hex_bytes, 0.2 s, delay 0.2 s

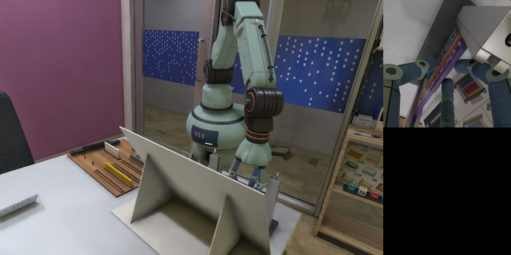R 190 376 565, 0 100 1, -62 1 -78, 26, tips 0 -24 146, 16 10 146, -17 11 146. Base. Camera 491, 2 34 94, 100 -7 0

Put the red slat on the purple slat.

8008016BD800800800CB28008008008107FD7FD800800800800800800
